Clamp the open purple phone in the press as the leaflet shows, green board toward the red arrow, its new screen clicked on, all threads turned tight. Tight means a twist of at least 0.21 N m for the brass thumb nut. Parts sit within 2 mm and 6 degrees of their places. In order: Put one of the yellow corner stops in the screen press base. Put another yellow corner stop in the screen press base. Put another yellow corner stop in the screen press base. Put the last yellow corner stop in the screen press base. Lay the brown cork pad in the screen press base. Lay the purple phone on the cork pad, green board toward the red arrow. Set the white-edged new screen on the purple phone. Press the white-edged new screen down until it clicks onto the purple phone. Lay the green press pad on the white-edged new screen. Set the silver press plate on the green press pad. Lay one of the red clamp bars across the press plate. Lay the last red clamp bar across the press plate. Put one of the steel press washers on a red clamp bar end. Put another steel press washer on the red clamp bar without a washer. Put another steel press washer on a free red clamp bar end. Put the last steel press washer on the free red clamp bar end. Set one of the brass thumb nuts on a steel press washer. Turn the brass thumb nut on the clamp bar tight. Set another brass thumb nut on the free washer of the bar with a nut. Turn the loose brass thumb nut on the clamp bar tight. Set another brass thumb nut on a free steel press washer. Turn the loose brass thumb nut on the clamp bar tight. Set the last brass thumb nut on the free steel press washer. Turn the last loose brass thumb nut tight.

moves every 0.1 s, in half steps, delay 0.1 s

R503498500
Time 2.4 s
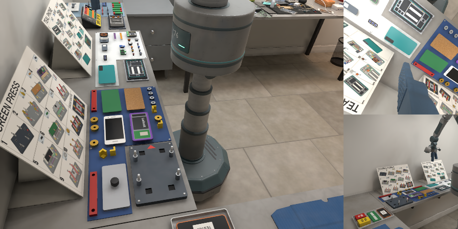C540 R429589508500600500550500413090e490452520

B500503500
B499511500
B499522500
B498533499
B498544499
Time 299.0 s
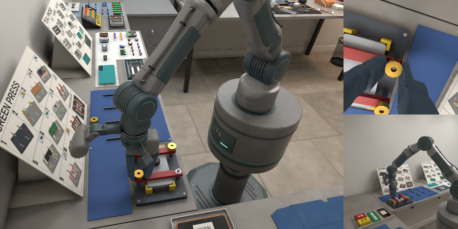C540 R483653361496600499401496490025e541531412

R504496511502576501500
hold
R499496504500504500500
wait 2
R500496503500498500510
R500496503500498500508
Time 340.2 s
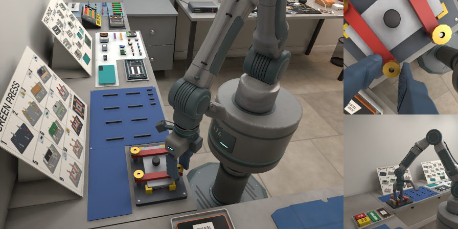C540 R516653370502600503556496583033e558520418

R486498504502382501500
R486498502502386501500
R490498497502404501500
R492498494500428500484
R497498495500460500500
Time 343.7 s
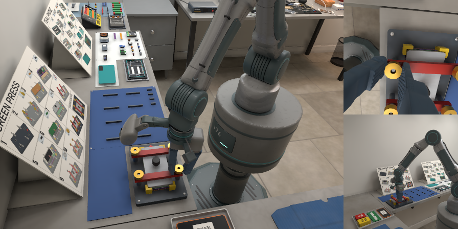C540 R511654367496600500400496503025e557521417

R501496498499500502500
hold
hold
R501496498500500500510
R501496498500500500508
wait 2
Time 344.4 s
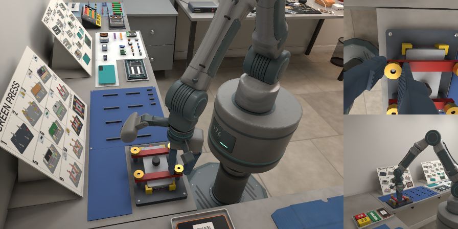C540 R511654367496600501400496506031e557521417

R503498502499494502500
R500498500499474502500
R498498496500448500500
R500498490501416498500
R504498488500392500500
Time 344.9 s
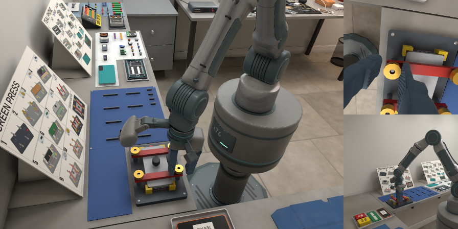C540 R510653366495600500401495488033e557521417

R509498489500382500500
R512496491500382500500
R513496493500382500500
R515498494500380500500
R517498498500380500500
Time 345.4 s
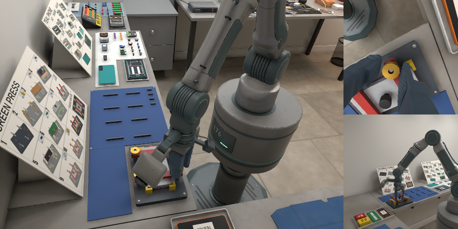C540 R513653363497600497457496410033e557521417

R518498504500380500500
R517496508498382499500
R515498510500382497500
R513498513501380498500
R512498514501380498500
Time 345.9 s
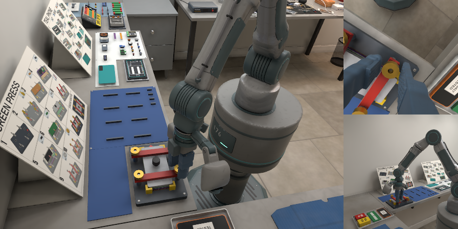C540 R517653364501600496558496419033e558521417

R510496516500382500500
R506498518500382500500
R502498520502380501500
R498498519503380500500
R494498518503382500500
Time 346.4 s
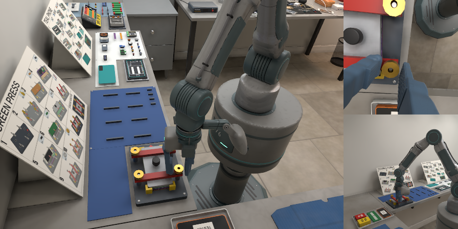C540 R518654367503600500599497512033e558520418

R492498517501382498500
R489498514500380500500
R489498511500384500500
R489498504502404501500
R492498501502428501484
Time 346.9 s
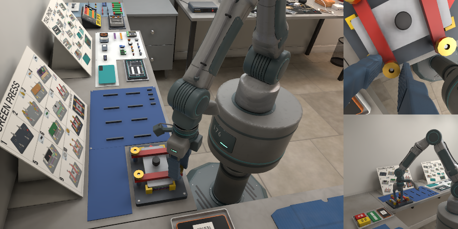C540 R516654371502600503538496592033e557520418

R496498499502460501500
hold
R500496500499498502500
hold
hold
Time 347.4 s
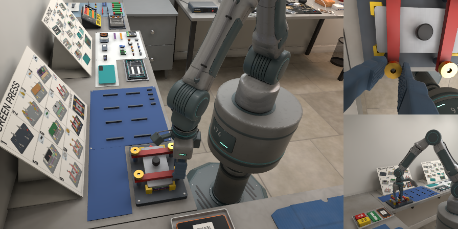C540 R514654370500600505505495600025e557521418

R502496501500508500500
R506496499500548500500
R511496499500592500500
R512496494498616499500
R511496493497620500500
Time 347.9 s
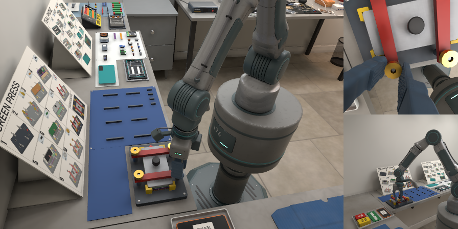C540 R516654370501600505536495593025e557521418

R509496492497622500500
R507496491497622500500
R506496489498620499500
R503496490497620500500
R500496490497620500500
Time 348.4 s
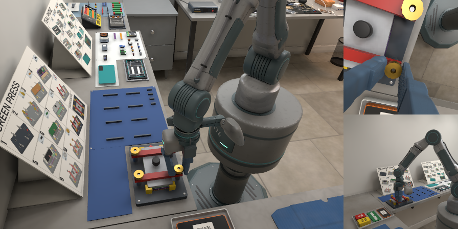C540 R517654367504600501599496512025e557521417

R497496490497620500500
R496496492497622500500
R493496492497622500500
R492496494497620500500
R491496498497620500500
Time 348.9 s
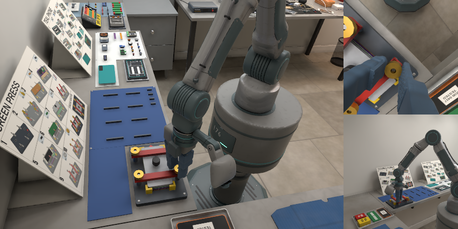C540 R516654364502600497557497418025e557521417

R490496500499622502500
R490496503499622502500
R492496504499622502500
R492496507499618502500
R495496506499604502500
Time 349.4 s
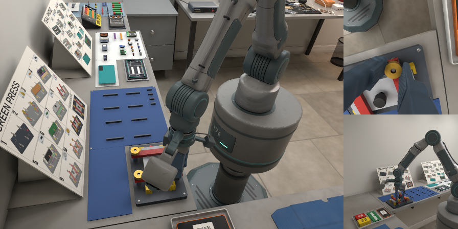C540 R512654364498600497455496411025e557521417

R498496506499590502500
R498496506499578502500
R499496504499566502500
R500496503499542502500
hold
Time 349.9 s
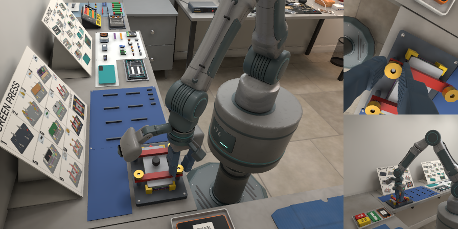C540 R511654366496600499406496467025e557521417

hold
hold
R503496500500502500510
R503496500500502500507
hold
hold
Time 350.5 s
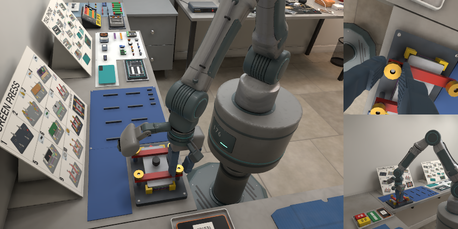C540 R511654366495600499404495474031e557521417

R502498504
R500498503
hold
R499498502
hold
hold
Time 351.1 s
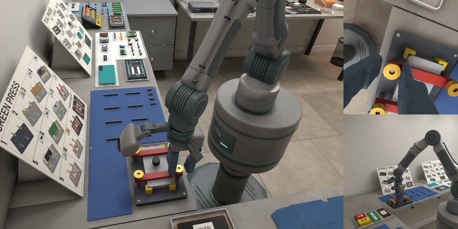C540 R510654366496600499403496474033e557521417

hold
hold
hold
R501498506
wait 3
R500478503
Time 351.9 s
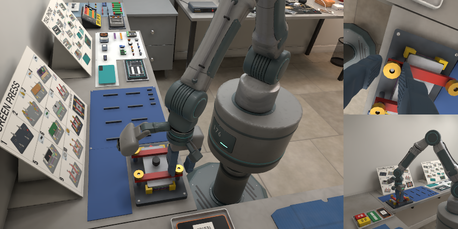C540 R510654366496600499403496474033e556521417

R500460503
R503452505
R509458507500500500516
R519444515
R529426525500500500531
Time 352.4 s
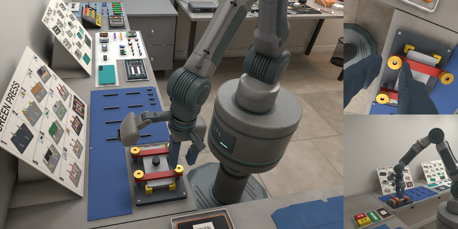C540 R511645367495600499403495474033e560518421

R535412533
R535414533500500500516
R529432525
R519454518
R510476510
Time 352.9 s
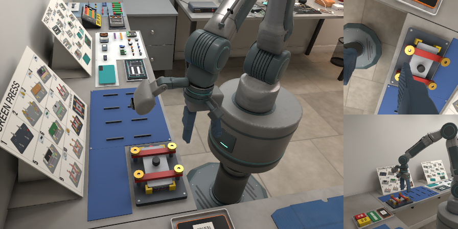C540 R519626374495600499404495474070e573510436

hold
hold
R502498501
hold
hold
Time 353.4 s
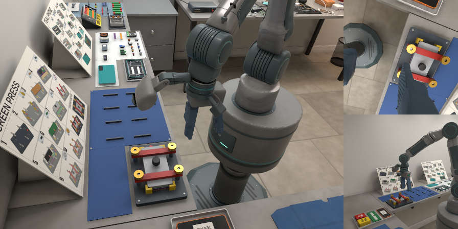C540 R520624375495600499403495474070e575510438

hold
hold
hold
hold
hold
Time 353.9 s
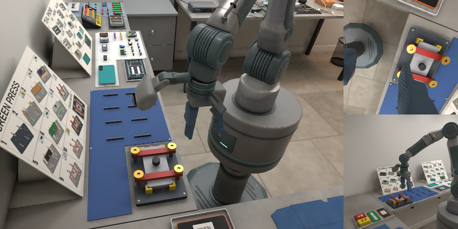C540 R520624375495600499403495474070e575510438

done
